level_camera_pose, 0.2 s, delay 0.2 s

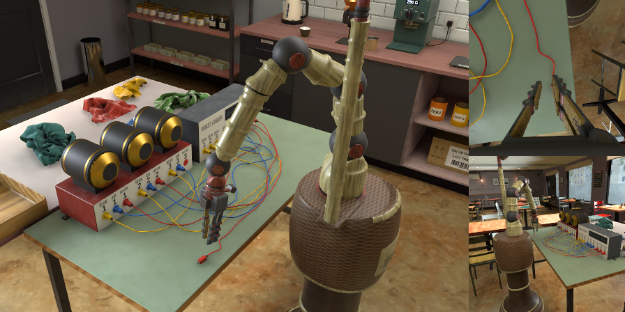R -73 1061 1231, -12 99 -11, 69 0 -72, 24. Base. Camera 1135, 1 51 86, 100 -1 0
R482765558488599489569500428024 B500500500

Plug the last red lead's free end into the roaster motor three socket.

R479771548489598486576500435024
